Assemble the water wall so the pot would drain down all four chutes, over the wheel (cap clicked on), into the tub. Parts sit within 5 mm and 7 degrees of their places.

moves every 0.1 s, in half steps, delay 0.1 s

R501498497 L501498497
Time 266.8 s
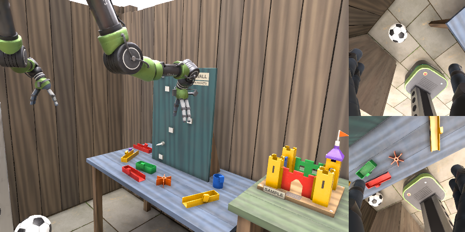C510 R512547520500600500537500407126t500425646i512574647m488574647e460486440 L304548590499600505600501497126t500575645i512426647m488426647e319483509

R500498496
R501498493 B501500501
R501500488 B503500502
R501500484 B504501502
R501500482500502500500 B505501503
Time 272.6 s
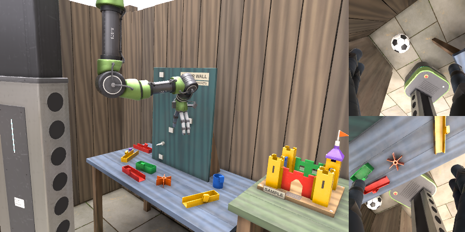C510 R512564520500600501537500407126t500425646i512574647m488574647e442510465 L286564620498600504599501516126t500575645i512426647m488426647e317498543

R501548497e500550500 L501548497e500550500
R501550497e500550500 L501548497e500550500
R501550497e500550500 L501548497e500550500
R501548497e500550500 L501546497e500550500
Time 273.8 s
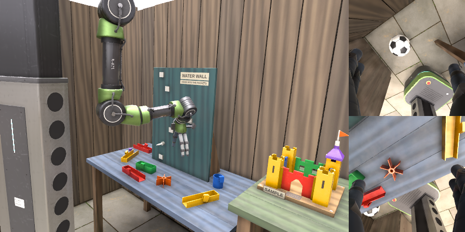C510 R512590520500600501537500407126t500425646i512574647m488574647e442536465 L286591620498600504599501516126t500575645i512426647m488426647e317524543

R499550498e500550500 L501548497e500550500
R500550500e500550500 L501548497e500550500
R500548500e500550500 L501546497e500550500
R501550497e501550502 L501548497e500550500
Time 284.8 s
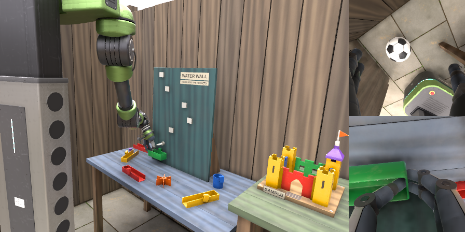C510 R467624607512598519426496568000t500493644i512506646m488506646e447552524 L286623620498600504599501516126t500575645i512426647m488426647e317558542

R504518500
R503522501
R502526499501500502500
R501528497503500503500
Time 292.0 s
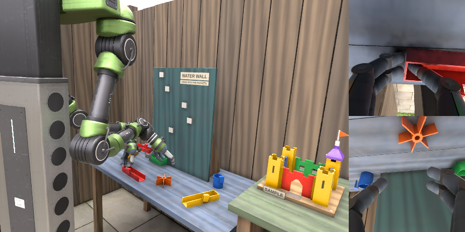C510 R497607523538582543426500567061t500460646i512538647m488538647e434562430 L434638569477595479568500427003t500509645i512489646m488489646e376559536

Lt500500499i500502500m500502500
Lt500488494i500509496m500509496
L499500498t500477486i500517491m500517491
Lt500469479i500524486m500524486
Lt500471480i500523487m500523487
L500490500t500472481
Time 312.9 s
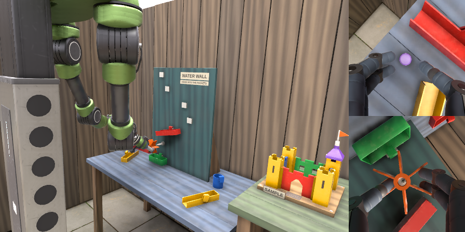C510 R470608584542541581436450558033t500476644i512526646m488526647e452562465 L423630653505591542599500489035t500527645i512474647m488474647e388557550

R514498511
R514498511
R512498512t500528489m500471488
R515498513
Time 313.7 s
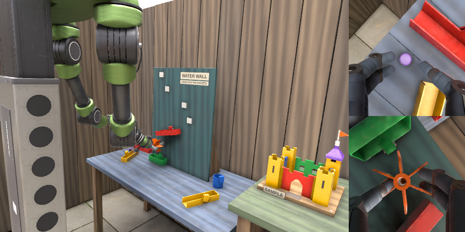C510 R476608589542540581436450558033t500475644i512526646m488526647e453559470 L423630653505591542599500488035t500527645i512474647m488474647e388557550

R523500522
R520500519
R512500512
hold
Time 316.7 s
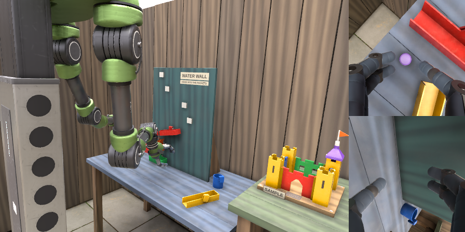C510 R500615549559558556541418541064t500459646i512539646m488540647e461569441 L423630653505591542599500488035t500527645i512474647m488474647e388557550

R579522419529562544500
R579522419528564542500
R579520417529564539500
R576518416528566538500
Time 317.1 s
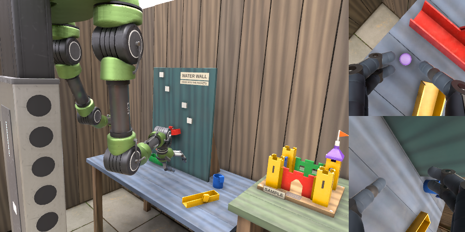C510 R514619535562565544571430505064t500459646i512539646m488540647e461570431 L423630653505591542599500488035t500527645i512474647m488474647e388557550

R575516415528566538500
R573514415531566539500
R573510415531564539500
R575506419533564538500
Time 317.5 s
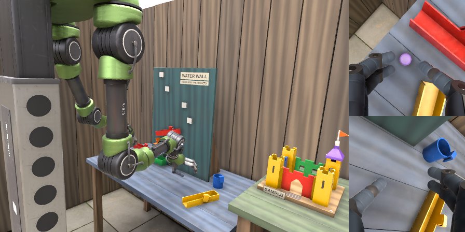C510 R527622520560573532579451463064t500459646i512539646m488540647e458570425 L423630653505591542599500488035t500527645i512474647m488474647e388557550

R576504421534564535500
R574504426535560532500
R571506430535556528500
R564510438531550523500
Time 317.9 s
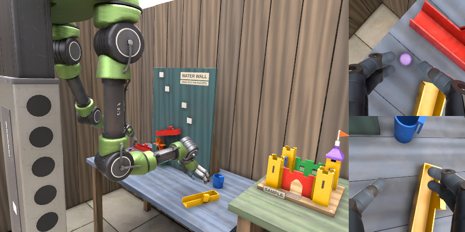C510 R540623506554580526565479427064t500459646i512539646m488540647e456570423 L423630653505591542599500488035t500527645i512474647m488474647e388557550

R557516447526542519500
R545522464518530511500
R532528479512518508500
R517520490
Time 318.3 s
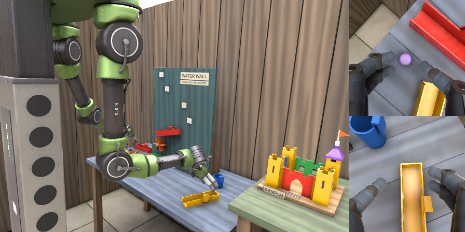C510 R550626497551582526547498412064t500459646i512539646m488540647e455570424 L423630653505591542599500488035t500527645i512474647m488474647e388557550

hold
R503502497500502500500
hold
hold
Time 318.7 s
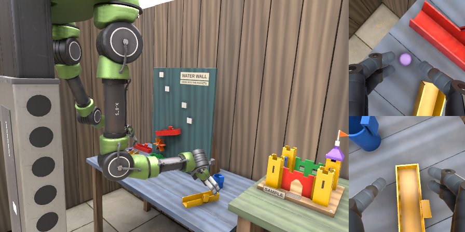C510 R551629497551582526545500411064t500459646i512539646m488540647e456570425 L423630653505591542599500488035t500527645i512474647m488474647e388557550

L500506500
L499516503
L499530507
L500538509
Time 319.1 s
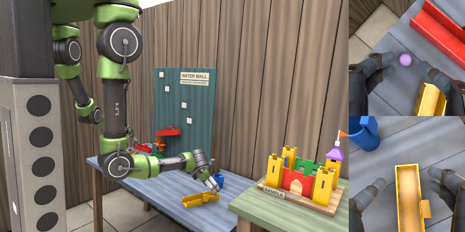C510 R552629497551582526545500411064t500459646i512539646m488540647e456570425 L423632654505591542599500488035t500527645i512474647m488474647e388556551

L500536509
L500530504
L499516503
hold
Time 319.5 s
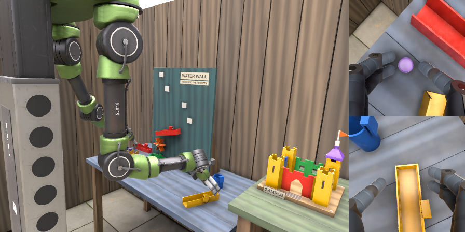C510 R552629497551582526545500411064t500459646i512539646m488540647e456570425 L424639655505591542599500488035t500527645i512474647m488474647e389553556

hold
hold
Lt500496500i500504500m500503500
Lt500488500i500512500m500511500
Lt500488500i500512500
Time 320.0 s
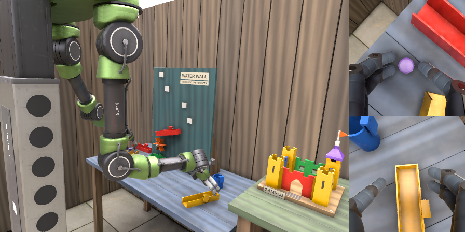C510 R551629497551582526545500411064t500459646i512539646m488540647e456570425 L423639655505591542599500489034t500526645i512475647m488475646e389552557

L501500497t500490500i500508500m500512500
Lt500498500i500506500m500501500
Lt500489495i500509496m500508497
Lt500477487i500518491m500518492
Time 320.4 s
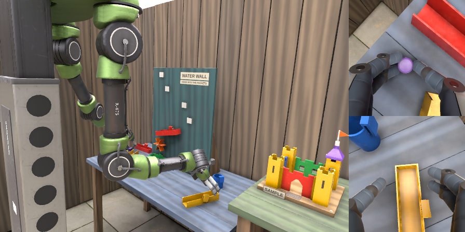C510 R551629497551582526545500411064t500459646i512539646m488540647e456570425 L423639655505591542599500489016t500517646i512485647m488482647e389552557

Lt500470482i500523488m500524489
L501498497i500523488m500525488
L501486497502500499500i500524488m500526488
L503472497503502501500
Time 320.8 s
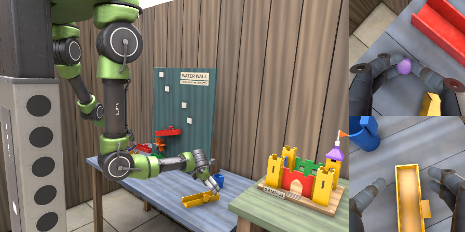C510 R552629497551582526545500411064t500459646i512539646m488540647e456570425 L424639655505591542599500489011t500513643i512486646m488483646e389552557

L509454491506512504500t500478488i500520490m500523490
L517446479510524511500t500482491i500517492m500519492
L528446461516540521500
L536452444522554529500i500517493
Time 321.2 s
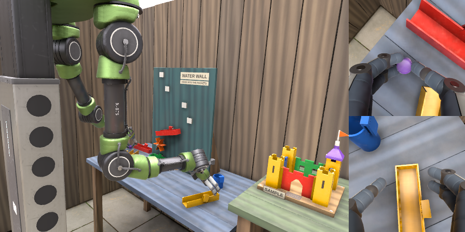C510 R551629497551582526545500411064t500459646i512539646m488540647e456570425 L425633654505590544598503482011t500513644i512486646m488483646e389556552

L540462433528564536500t500478489i500519491m500522490
L542468428531570539500t500475487i500522490m500524489
L540474424532570540500t500472485i500524488m500526487
L537476423532570540500
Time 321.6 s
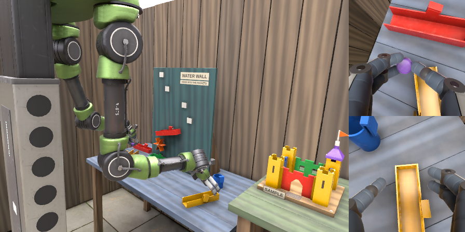C510 R551629497551582526545500411064t500459646i512539646m488540647e456570425 L432625644506583556583527451011t500513644i512486646m488483646e390562539

L537480423534570540500t500473485
L535484424535570539500t500476487i500522490m500524489
L535486429537568538500t500481491i500518492m500520491
L537486432539566537500t500482492i500517493m500519492
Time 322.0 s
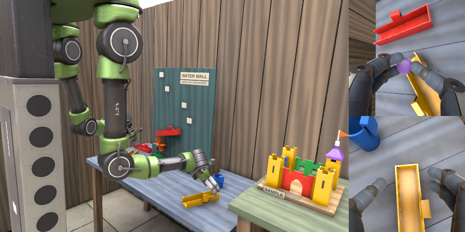C510 R552629497551582526545500411064t500459646i512539646m488540647e456570425 L439621631515572568547556431011t500513643i512487646m488483646e389567525

L538486434541566536500
L540488433541566536500
L541486435541568536500
L542482434542568538500
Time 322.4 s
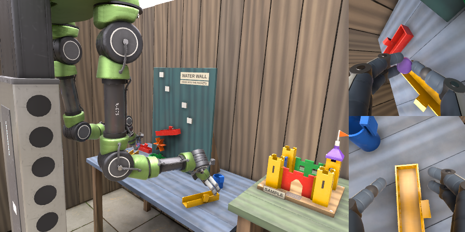C510 R552629497551582526545500411064t500459646i512539646m488540647e456570425 L446619619530559575504578438012t500514644i512486646m488483646e385569513

L541480432542566538500
L541480431543564540500
L539480431543562540500
L537480432545562541500
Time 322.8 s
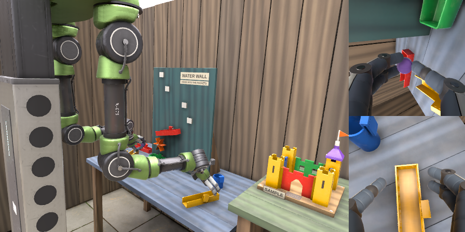C510 R552629497551582526545500411064t500459646i512539646m488540647e456570425 L453616607548549573463587466012t500514644i512486646m488483646e380570504

L535480433549560539500
L535480433551558538500
L536482435552556536500
L538482439550554532500
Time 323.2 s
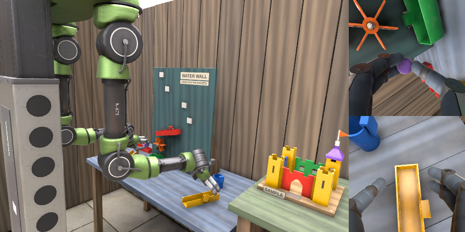C510 R552629497551582526545500411064t500459646i512539646m488540647e456570425 L460612595563542565438578510012t500514644i512486646m488483646e374570497

L536486448543548526500
L536488459536540521500
L536490477527530516500
L533494491518522511500
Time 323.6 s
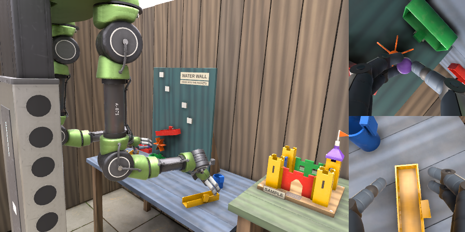C510 R552629497551582526545500411064t500459646i512539646m488540647e456570425 L467609585574537556435558548012t500514644i512486646m488483646e369569494

L522496501511512506500
hold
hold
R497498499 Lm500520491
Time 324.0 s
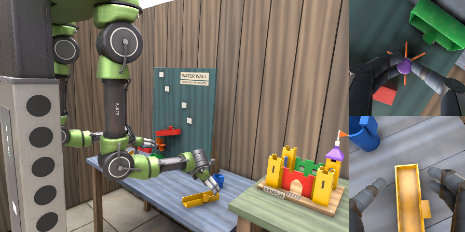C510 R552629497551582526545500411064t500459646i512539646m488540647e456570425 L472609584578536551437550560012t500514644i512486646m488483646e370570495

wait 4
L498500501
hold
hold
hold
L499502503505500496500
L503504505509500491500
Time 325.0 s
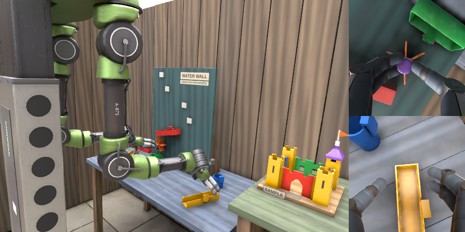C510 R551629497551582526545500411064t500459646i512539646m488540647e456570425 L472609585578536552437550560012t500514644i512486646m488483646e370570496

L503504507512500488500
L503502507510502489500
L505502506
L506500508504500498500
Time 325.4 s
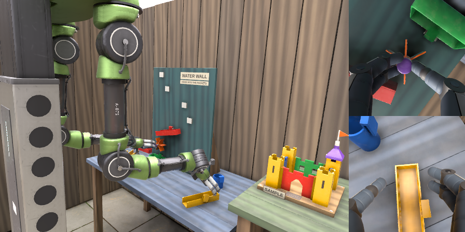C510 R551629497551582526545500411064t500459646i512539646m488540647e456570425 L473610586580528553441550563012t500514644i512487646m488483646e370570495

L509498509502500499500
L509498509
L510498511
L513498514
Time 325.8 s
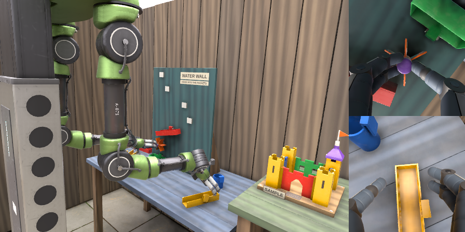C510 R551629497551582526545500411064t500459646i512539646m488540647e456570425 L474610588580527553441550564012t500514644i512486646m488483646e371570496

L514500516t500481492i500518492m500522490
L515500517t500482492i500517492m500521490
L516498519t500481492i500519492m500522490
L520498524t500478490i500521491m500524489
